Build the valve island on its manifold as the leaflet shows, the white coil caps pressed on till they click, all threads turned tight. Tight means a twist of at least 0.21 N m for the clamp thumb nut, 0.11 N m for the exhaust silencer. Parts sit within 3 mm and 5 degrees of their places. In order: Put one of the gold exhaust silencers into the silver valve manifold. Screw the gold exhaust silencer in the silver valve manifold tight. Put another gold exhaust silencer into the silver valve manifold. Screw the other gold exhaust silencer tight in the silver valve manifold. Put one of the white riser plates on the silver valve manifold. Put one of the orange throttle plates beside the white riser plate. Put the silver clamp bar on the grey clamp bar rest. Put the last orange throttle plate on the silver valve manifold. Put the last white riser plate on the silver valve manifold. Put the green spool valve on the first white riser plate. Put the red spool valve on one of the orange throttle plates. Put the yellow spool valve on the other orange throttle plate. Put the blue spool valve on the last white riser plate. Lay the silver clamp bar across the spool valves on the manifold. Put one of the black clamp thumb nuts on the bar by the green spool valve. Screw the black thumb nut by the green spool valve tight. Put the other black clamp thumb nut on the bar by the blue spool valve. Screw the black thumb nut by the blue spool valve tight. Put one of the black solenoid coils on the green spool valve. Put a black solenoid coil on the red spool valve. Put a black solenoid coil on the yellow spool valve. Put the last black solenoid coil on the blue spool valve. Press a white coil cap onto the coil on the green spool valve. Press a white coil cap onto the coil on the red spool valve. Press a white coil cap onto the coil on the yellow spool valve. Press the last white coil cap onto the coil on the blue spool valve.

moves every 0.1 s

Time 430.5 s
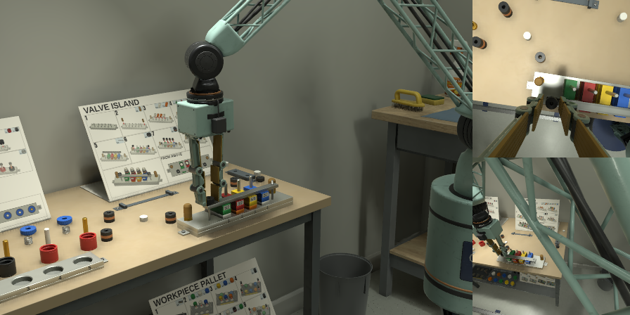C516 R480630612500600500570499572037e573476631

R500500500500459500500
R500499500500458500500
R500501500500458500500
R501500500500459500500
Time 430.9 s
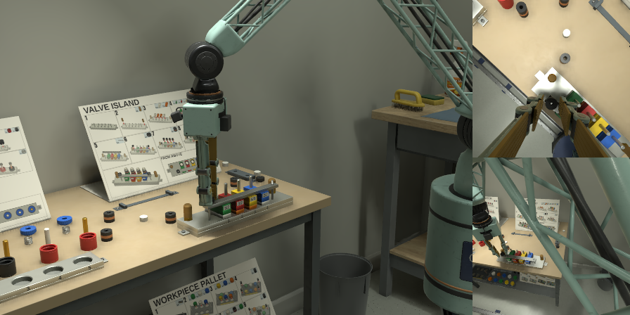C516 R480630611500600500515500599037e573476631

R500500500500459500500
R500500500500459500500
R500500500500458499500
R500500500500458499500
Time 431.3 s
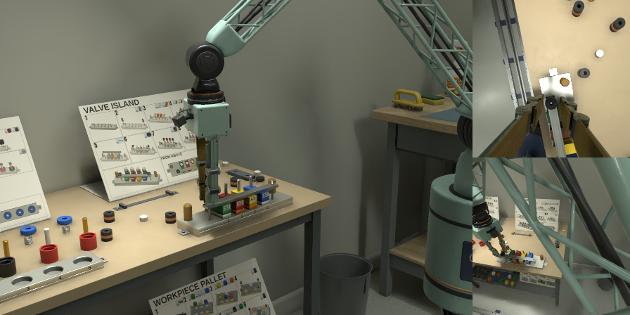C516 R480630612500600500455500589037e573476631

R499500500500459500500
R500500500500459500500
R500500500500458500500
R500501500500459500500
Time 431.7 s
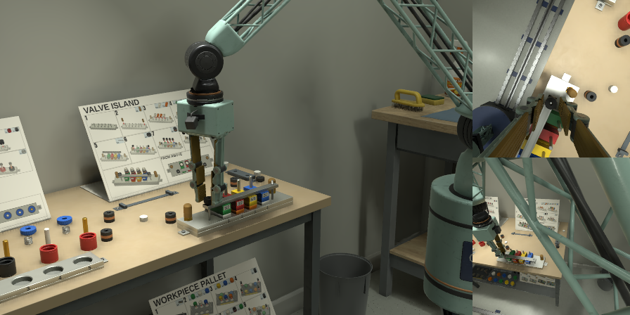C516 R480630612500600500416500554037e573476631

R500500500500459500500
R500499500500459500500
R500500500500459500500
R500500500500459500500
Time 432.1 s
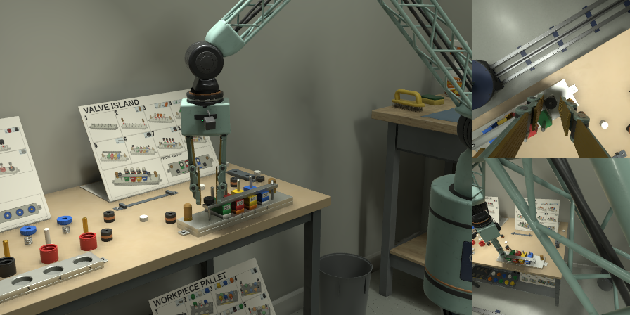C516 R480630612500600501401500488037e573476631

R500500500500458500500
R500500500500458500500
R500500500500458500500
R500500500500459499500
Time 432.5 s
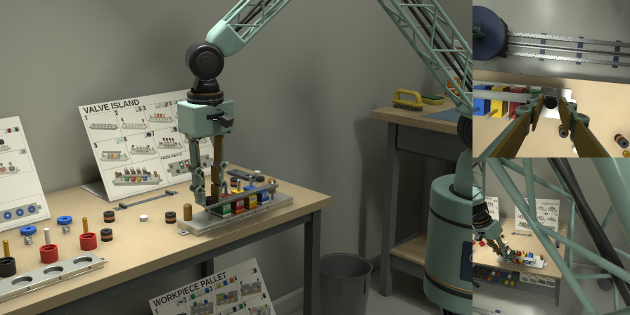C516 R480630611500600500421500438037e573476631

R500500500500459499500
R500500500500459500500
R500500500500459500500
R500500500500463500500
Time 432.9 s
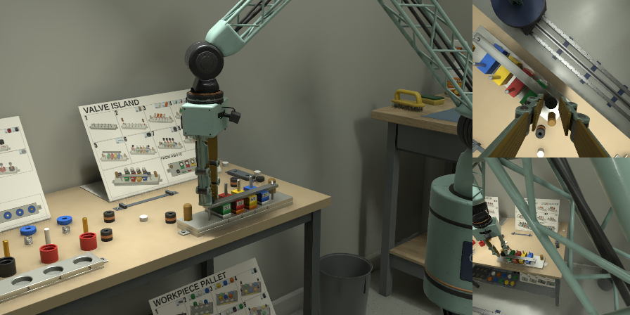C516 R480630611500600501479501402037e573476631

R500501500500477500500
R500500500500492500500
hold
R500500500
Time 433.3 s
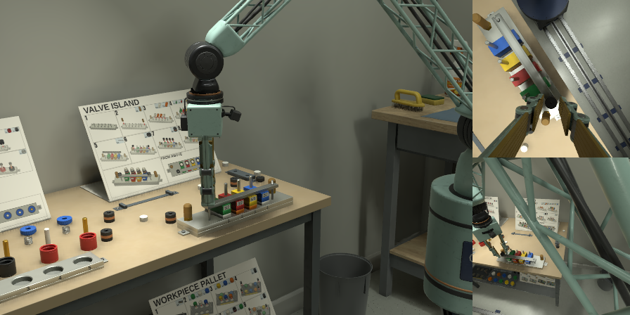C516 R480630611500600501500501400037e573476631

R501500500500501500463
hold
R500500500500500500500
hold
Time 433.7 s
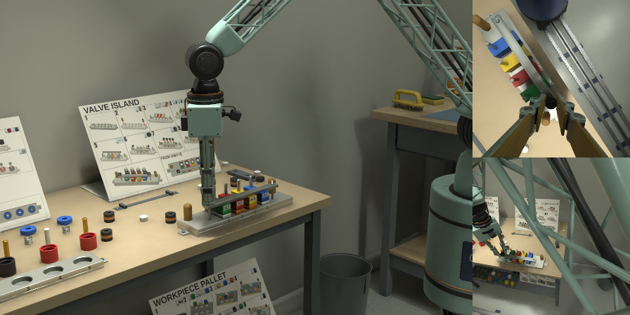C516 R480630612500600501499501400026e573476631

hold
hold
R500500500500504500500
R500500500500519500500
R500500500500534500500
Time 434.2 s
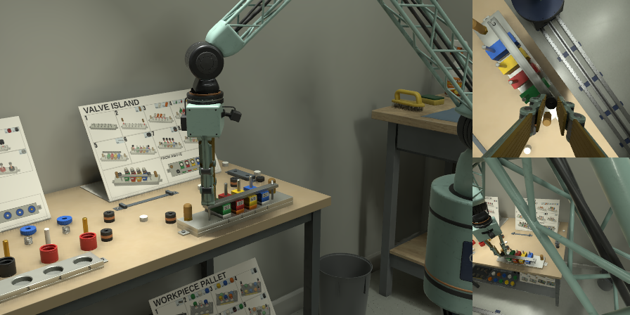C516 R480630612500600501494501400026e573476631

R500500500500541500500
R500500500500541501500
R500500500500541501500
R500500500500542500500
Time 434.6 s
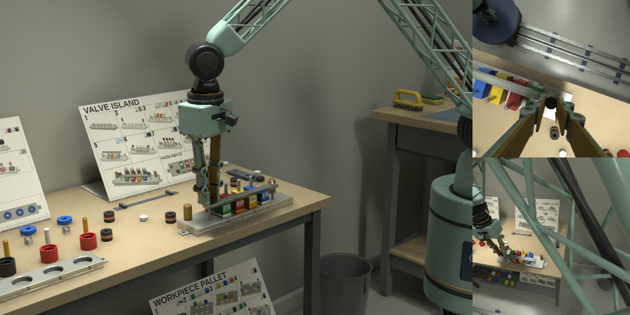C516 R480630612500600501439501421026e573476631

R499500500500542500500
R499500500500542500500
R499500500500541501500
R499500500500541501500
